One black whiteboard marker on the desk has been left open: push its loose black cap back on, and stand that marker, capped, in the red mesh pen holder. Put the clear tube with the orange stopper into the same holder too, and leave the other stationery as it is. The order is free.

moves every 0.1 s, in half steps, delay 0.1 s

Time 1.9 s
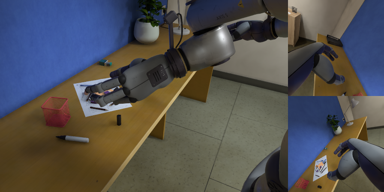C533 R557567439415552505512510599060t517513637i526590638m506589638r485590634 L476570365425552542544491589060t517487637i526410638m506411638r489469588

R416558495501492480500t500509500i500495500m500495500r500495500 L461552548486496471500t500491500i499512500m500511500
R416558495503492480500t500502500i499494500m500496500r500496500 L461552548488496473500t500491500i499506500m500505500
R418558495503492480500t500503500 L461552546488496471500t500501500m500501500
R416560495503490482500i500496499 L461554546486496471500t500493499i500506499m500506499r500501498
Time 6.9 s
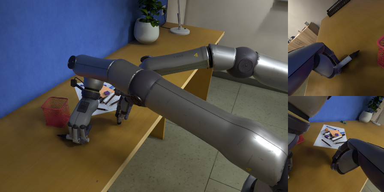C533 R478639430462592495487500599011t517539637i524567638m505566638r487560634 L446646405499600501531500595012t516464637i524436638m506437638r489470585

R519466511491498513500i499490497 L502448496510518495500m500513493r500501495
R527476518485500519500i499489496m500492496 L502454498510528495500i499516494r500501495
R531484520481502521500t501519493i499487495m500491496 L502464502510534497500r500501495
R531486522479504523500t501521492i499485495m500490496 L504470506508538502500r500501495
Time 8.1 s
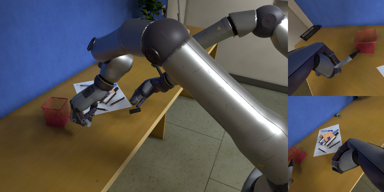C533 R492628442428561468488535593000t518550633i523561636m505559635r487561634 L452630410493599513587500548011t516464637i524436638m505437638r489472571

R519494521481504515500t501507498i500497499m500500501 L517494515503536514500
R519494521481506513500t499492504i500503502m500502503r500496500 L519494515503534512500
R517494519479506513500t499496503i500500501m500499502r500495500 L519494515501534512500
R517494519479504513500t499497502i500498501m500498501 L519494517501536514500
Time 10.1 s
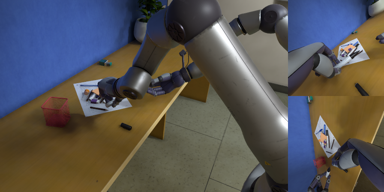C533 R504620458409493458474587542000t517547637i523559638m506557638r488556634 L473625431489595528561529427011t516464637i524436638m506437638r489472571

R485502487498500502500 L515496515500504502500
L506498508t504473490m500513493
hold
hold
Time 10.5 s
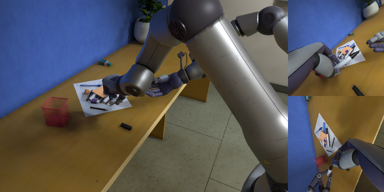C533 R502620457409492458473587541000t516547637i523559638m506557638r488556634 L475624433489595529560530425011t516464637i524436638m506438638r489472571

R500500498502498500500 L498498498
R496502494506492496500t500500499i500501500m500502500r500504500 L488488495500502504500
R489504489510486491500t500488501i501511501m500511501r499511500 L473476492500502508500
R483504485515482489500t500479501i502518501m500522501r498523501 L453458487501502512500
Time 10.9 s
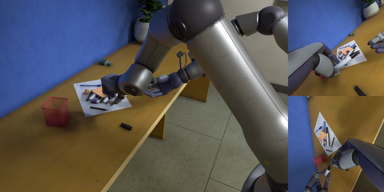C533 R501621455412496453473586543000t516545637i523562638m506560638r487560634 L472622432486595529558531425011t516464637i524436638m505438638r489472571

R481504487519480487500t500473500i502520500m500524500r498525500 L439444483501504516500
R481504483519478485500t500481499i501515499m500515499r499516499 L429432480499504520500
R481504483519478485500t500490499m500507499r499507499 L429430480499504522500
R479504481521478483500 L427428478499504524500
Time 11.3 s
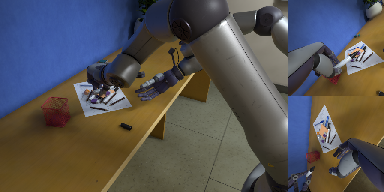C533 R498622451421512440474582551046t516520637i525583638m506582638r485584634 L457608428474592529551539423011t516464637i524436638m506438638r489472571

R477504481523478481500 L425430478497504524500
R479504479525478481500m500501500 L423430480498502526500
R479504479525480479500 L425430482498502526500
R479504479525482479500 L427436486496502526500
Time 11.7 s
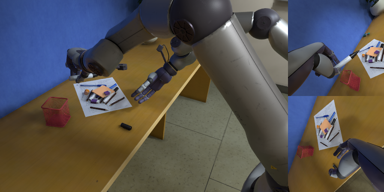C533 R494624447435534432477576560048t516519637i525584638m505584638r485584634 L440593424458586529541546421011t516464637i524436638m505438638r489472571

R479504477525482477500 L431440488496502526500
R481504477527484476500 L442452493496502526500
R483502477527486478500 L452464495496500526500
R483504477527488478500 L462476500497500524500
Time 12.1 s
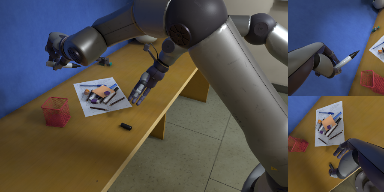C533 R490626442451557434481567572048t516519637i525584638m505584638r485584634 L426582422443578526530549418011t517464637i524436638m505438638r489472571

R483504475529488478500 L472484502501500522500
R483504475531490478500 L484494501503500514500
R487504475529492478500
R487504475531492480500 L500500500
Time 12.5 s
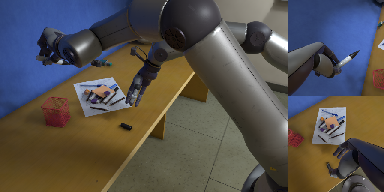C533 R488627437467577445485553583048t516519637i525584638m505584638r485584634 L422580422435571527525553419011t517464637i524436638m506438638r489472571

R489506475531492482500
R490506473531492482500
R490508473533494482500
R490508473533494482500
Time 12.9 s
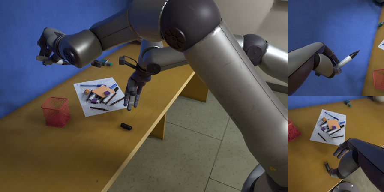C533 R486629432481592465486533593048t516519637i525584638m505584638r485584634 L422580422435571527525553419011t517464637i524436638m506438638r489472571

R492510472533494484500
R496510472533494484500
R497512474533494486500
R499522476531496488500
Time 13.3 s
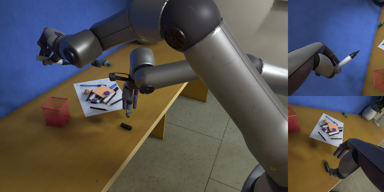C533 R486631428494599488485511598048t516519637i525584638m506584638r485584634 L422580422435571527525553419011t517464637i524436638m506438638r489472571

R499528480527496490500
R499532488
R500530496504500498500
R500518502
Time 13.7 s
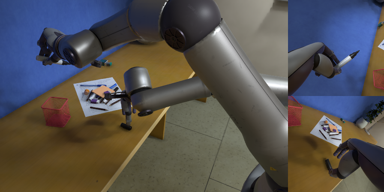C533 R486638426498600500484499599048t516519637i525584638m505584638r485584634 L422579422435571527525553419011t517464637i524436638m506438638r489472571

hold
hold
hold
R500512500
R498526498
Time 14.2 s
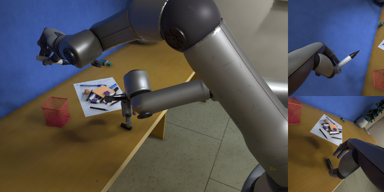C533 R486639425498600500484500599048t516519637i525584638m505584638r485584634 L422580422435571527525553419011t517464637i524436638m505438638r489472571

R500536498
R500536498
R500528500
R500520500
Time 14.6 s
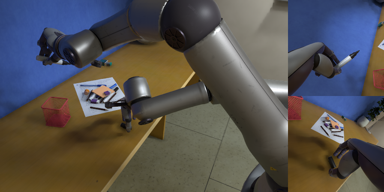C533 R486646425499600500484500599048t516519637i525584638m505584638r485584634 L422580422435571527525553419011t517464637i524436638m506438638r489472571

R500510500
hold
hold
R500502500t501503500i500497500m500498500r500497500
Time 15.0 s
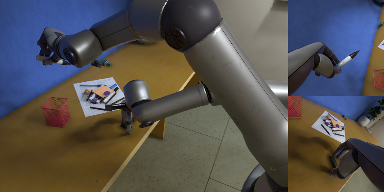C533 R486647425498600500484500599049t516519637i525584638m505584638r485584634 L422579422435571527525553419011t517464637i524436638m505438638r489472571

R500498500t500509500i499492500m500492500r501491500
Rt500512500i499488500m500488500r501488500
Rt500501500i500499500m500499500r500495500
Rt501505499i500497499m500499499r500496500
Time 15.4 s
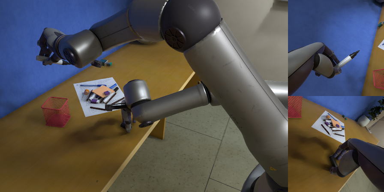C533 R486647425499600500484500599030t516528637i525575638m505575638r486574634 L422580422435571527525553419011t517464637i524436638m505438638r489472571

Rt500501500i500497500m500498500
Rt500503500i500496500
Rt500503500i500497500m500496500
Rt500502500i500499500m500501500
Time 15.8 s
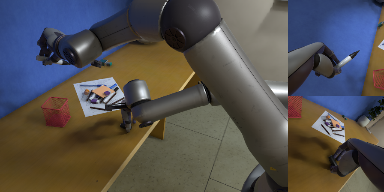C533 R486647425499600500484500599027t517529637i524572638m505573638r486572634 L422580422435571527525553419011t517464637i524436638m505438638r489472571

Rt500506499i500497500m500499500
Rt500503500i500496500m500496500r500497500
R500502500t500503500i500496500r501494500
Rt500502501i500496500m500496500
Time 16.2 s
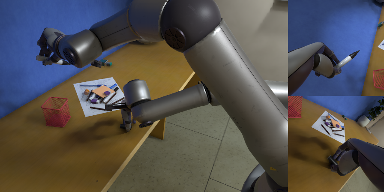C533 R486647425498600500484500599019t517533636i524569638m505570637r487570634 L422580422435571527525553419011t517464637i524436638m505438638r489472571

Rt500503500i500496500m500496500r501494500
Rt500498500i500501500m500496500r501494500
R500502500i500501500m500496500r501494500
Rm500496500r501494500
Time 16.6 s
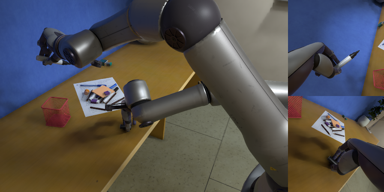C533 R486647425498600500484500599017t517533637i524568638m506565637r487562634 L422580422435571527525553419011t517464637i524436638m506438638r489472571

Rm500496500r500495500
Rm500496500
Rm500495500
Rt500503500i500498500m500501500r500503500 Lt503473490i499517493
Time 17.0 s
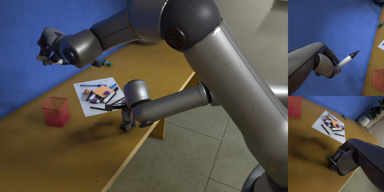C533 R486647425498600500484500599017t517532637i524568638m505561638r488557634 L422580422435571527525553419011t517464637i524436638m505438638r489472571

Rt500508498i500496499m500501499
Rt500513497i500494498m500500499
R500500500t501512497i500494498m500497499 L500500500498502500500t503475491i499516494m500512494
R500490498t501515496i499491497m500494498 L504504502496504498500t503476492i499515494m500511494
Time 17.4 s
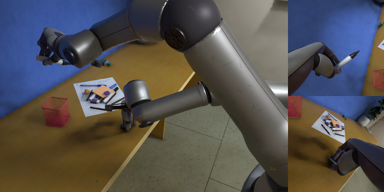C533 R486647425499600500484500599013t517535636i524566638m505563638r487560634 L422580422435572527524552418011t516464637i524436638m506438638r489472571

R500478498t502515495m500494497 L508510502492504498500t502478493i499514495m500510495
R500462500496498502500t502516495i499490497m500492496r500499500 L514518503488508499500
R498452504492494502500 L518524505484510497500t502479493
R491456511484488507500 L520528505484512497500i499513495m500509495
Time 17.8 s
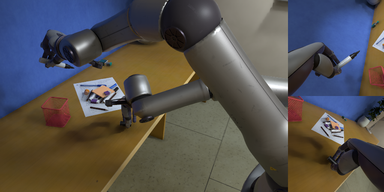C533 R485640425497600497482502598012t517536636i524566638m505562638r487560634 L425583423438575524521545413011t516465637i524436638m505438638r489472571

R485470519477484511500 L520528507486512499500
R483476523475482515500 L520528507488510499500t503479493
R481480523475480517500 L518526507490510501500
R481484523475480517500 L518524507490510501500
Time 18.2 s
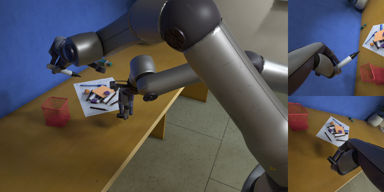C533 R482634428489597479468516593012t517536636i524565638m506562638r487559634 L429589424440577522513536408011t516465637i524436638m505438637r489472571

R483488523477482519500 L518524507492510500500
R483488523479482523500 L518524507492510502500
R483488521481482525500 L516524507492508502500t502480493m500508496
R483490521481484525500 L518526507492508500500
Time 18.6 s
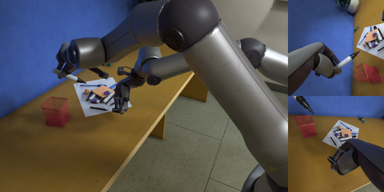C533 R477631432478590462452524584012t517536636i524565638m506562638r487559634 L433594425441578521506530405011t516465637i524436638m505438637r489472571

R485492521482486527500 L520526507492510500500
R485492519486488529500 L520526507492510500500t503480494
R485492517488490531500 L520524507492510502500
R481490511490492531500 L522526507494510502500i499512496
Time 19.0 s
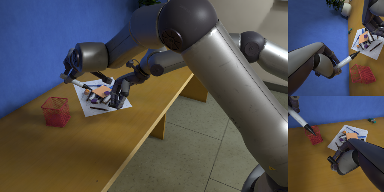C533 R473629435465579450439521576012t517536636i524565638m506562638r487559634 L437600426441578520499525403011t516465637i523437638m505438637r489472571

R479486511492496531500 L527528508494508500500
R478484503495498518500 L525524509496504500500
R482486499498500506500 L520518507
R488490495 L510510501
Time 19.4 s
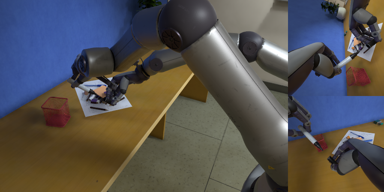C533 R468625436455571446435515574012t517536636i524565638m505562638r487559634 L442605428442579521495522403011t516465637i524436638m506438637r489472571

hold
hold
hold
R494494500498502498500t503524491i499486495m500489495 L508502498502498502500t504472490i499516493m500512494
R488490499498504496500t503527490i499484494 L516506497504496504500t504469488i499518492m500513493
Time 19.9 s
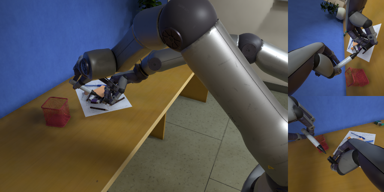C533 R468625436455571446435516575012t517536636i524565638m505562638r487559634 L443605428441578521495522403011t516465637i524436638m505438637r489472571

R488490497m500488495r500499500 L514508499502496504500
R492492496 L510508501t504469488
R492492496500502500500t503527489m500488494 L510510501
R490492497 L510510501
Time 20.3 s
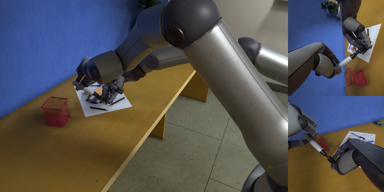C533 R466623436455572446437517576011t517536636i524565638m506562638r488559634 L446607428439577521497524403011t516465637i523437638m506438637r489472571

R490494497 L508508504
R492494498 L508506504
R492494498 L508506502
R494494498 L506506502
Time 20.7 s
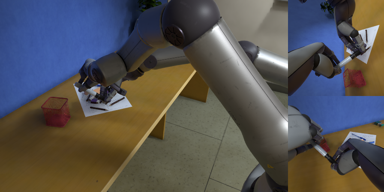C533 R464621435455572447437517576011t517537636i524565638m506562638r488558634 L448608428439577520497523403011t516465637i523437638m505438637r489472571

R492490498 L508508504
R492490496 L510510503
R490488497 L512512503
L512512503
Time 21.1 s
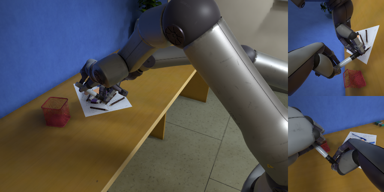C533 R463621435456572447437518576011t515536636i524564637m506562638r488558634 L448609429439576521497524403011t515465637i523437638m506438637r489472571

R492486498
Rt507527489m500487493 Lt507468488m500513494
hold
hold
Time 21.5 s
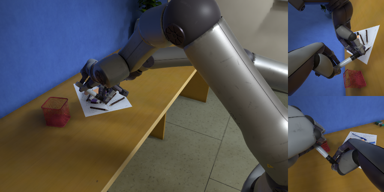C533 R462622435456572447438518576011t514536636i524564637m506562638r488558634 L448608429438576521497524403011t514465637i523437638m505438637r489472571

R496484496496504502500
R496484494492510500500
R496486494492512500500
R496486494492512500500t508528489i499486495m500487493 L510514501t508468488
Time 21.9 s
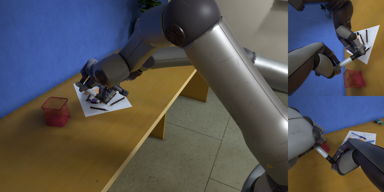C533 R463622434454571446441522578011t514536636i524564637m505562638r488558634 L448608429438576521497524403011t514465637i523438638m505438637r489472571

hold
hold
R494484496
hold
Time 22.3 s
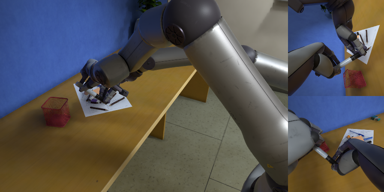C533 R463622434453570446445525580011t514536636i524564638m505562638r488558634 L448609429438576521497524403011t514465637i523438638m505438637r489472571

Lt509468487
Rt509528489
R498488500 L506510502
R502492500 L502506500
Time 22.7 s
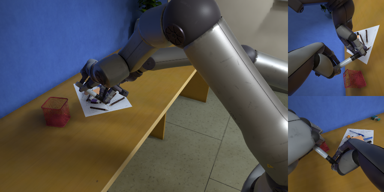C533 R463622434453570446445524580011t515536636i524564638m506562638r488558634 L448609429438576521497524403011t515465637i523438638m505438638r489472571

R504494502 L498502498
R506500502 L496498498
L498498498
hold
